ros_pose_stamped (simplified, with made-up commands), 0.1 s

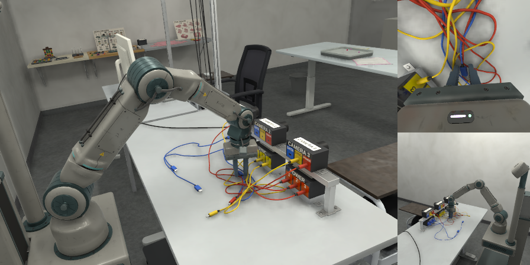R 612 53 22, 3 8 -100, -96 30 0, 22. Base. Camera 166 -804 609, 30 87 -40, 93 -37 -9
pose: {position: {x: 0.6119, y: 0.0531, z: 0.0222}, orientation: {x: -0.593, y: 0.804, z: 0.025, w: 0.034}}
gripper: {position: 0.0223}
base: {forward: 0.0000, left: 0.0000, turn_left: 0.000}

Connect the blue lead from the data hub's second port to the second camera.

pose: {position: {x: 0.6123, y: 0.0545, z: 0.0222}, orientation: {x: -0.598, y: 0.800, z: 0.027, w: 0.037}}
base: {forward: 0.0001, left: 0.0000, turn_left: 0.000}
